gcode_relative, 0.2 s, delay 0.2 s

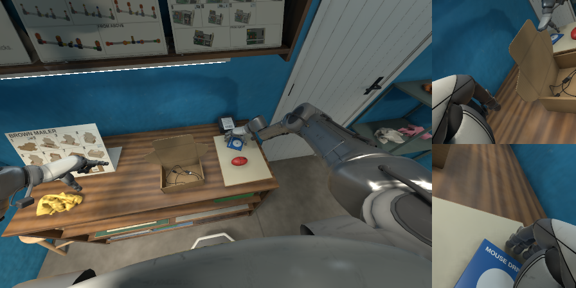R 709 -248 848, -1 0 -100, 50 87 0, 104, tips 8 -18 129, 25 120 131, 7 120 131, -11 119 128. L 459 425 1092, 11 -9 -99, -76 64 -14, 73, tips 9 10 133, 16 -112 134, 6 -47 80, -11 -43 71. Base. Head -10 52. Camera 130 -11 1622, 60 -11 -79, -17 -99 0

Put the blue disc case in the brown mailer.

T1 G91 G1 X0.0 Y0.0 Z0.0 A0.0 B0.0 C0.0 S101.5
T1 M100 (thumb) 0.8 3.0 0.9
T1 M100 (index) 0.0 -0.8 -0.1
T1 M100 (middle) 0.1 0.3 -0.5
T1 M100 (ring) 0.0 0.2 0.0
T2 G91 G1 X0.0 Y0.0 Z0.0 A0.0 B0.0 C0.0 S72.8
